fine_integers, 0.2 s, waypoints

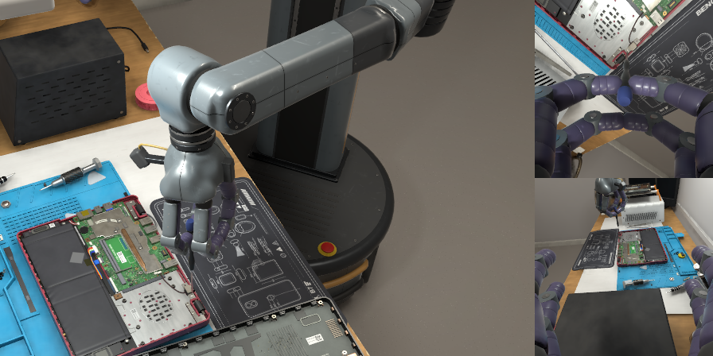R 501 -375 260, 61 73 -29, 74 -66 -9, 151, tips 22 -87 176, 22 87 176, -22 87 176, -22 -87 176. L 804 57 149, 11 17 -98, -99 1 -11, 4, tips 22 12 156, 22 -11 156, -22 -6 154, -22 7 154. Camera 1526 309 1039, -70 -17 -70, -31 95 9
50073,-37485,25992,-19958,-8163,-14143,15130,2211,-8740,17601,2211,8720,17607,-2211,8720,17607,-2211,-8719,17607,80418,5737,14897,-20869,20798,611,386,2229,1237,15588,2211,-1069,15557,-2211,-649,15361,-2211,661,15397

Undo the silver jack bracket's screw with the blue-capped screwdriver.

50047,-37422,26068,-19964,-8174,-14146,15130,2211,-8739,17601,2211,8718,17607,-2211,8718,17607,-2211,-8718,17607,80655,5726,14804,-19638,21972,499,0,2284,-79,14781,2111,1230,13959,-2211,1065,14223,-2211,-1063,14232
